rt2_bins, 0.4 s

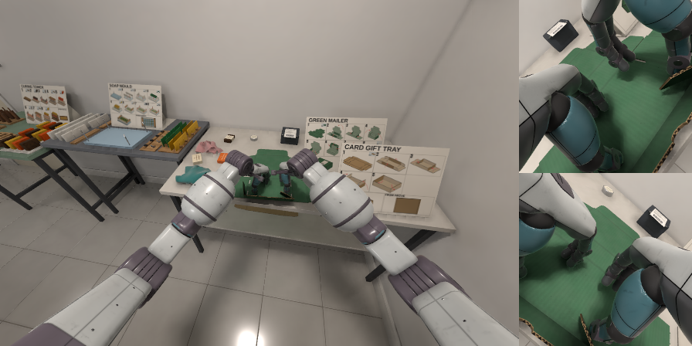R 793 -75 836, 0 0 -100, 99 13 0, 61, tips 22 17 153, 30 99 155, 6 99 154. L 806 42 803, 0 -2 -100, -88 47 -1, 68, tips 22 -13 153, 30 -103 155, 6 -102 155. Base. Head 4 42. Camera 202 6 1433, 74 5 -67, 7 -100 0

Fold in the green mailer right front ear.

0 138 98 147 128 129 106 122 128 128 128 128 128 128 128 128 128 128 128 128 128 128 127 108 128 128 128 128 128 127 128 127 127 128 128 128 128 128
